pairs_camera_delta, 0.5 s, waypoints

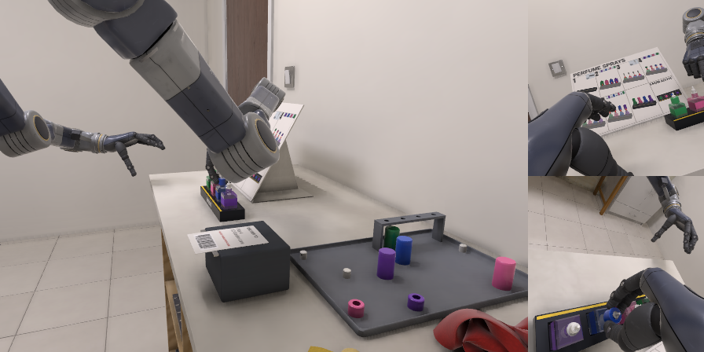R -104 8 925, 0 97 24, -93 -9 35, 13, tips 15 33 123, 24 61 125, 6 62 125, -10 41 57, -22 41 52. L -365 -53 1130, 73 69 1, -68 72 -16, 96, tips 15 12 123, 21 -106 124, 4 -106 125, -13 -107 122, -28 -104 102. Base. Camera 1149, 1 -97 -24

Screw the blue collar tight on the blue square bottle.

R: position x=-2 y=+0 z=+0 rotation rx=-0.4 ry=+63.2 rz=+15.7 grip=-13 thumb thumb_x=+2 thumb_y=+20 thumb_z=-7 index index_x=-2 index_y=-10 index_z=-3 middle middle_x=+0 middle_y=-11 middle_z=-5 ring ring_x=+0 ring_y=+2 ring_z=-1 little little_x=+0 little_y=+2 little_z=-1 | L: position x=+0 y=+0 z=+0 rotation rx=+0.0 ry=+0.0 rz=+0.1 | base forward=+0 left=+0 turn_left=+0.0
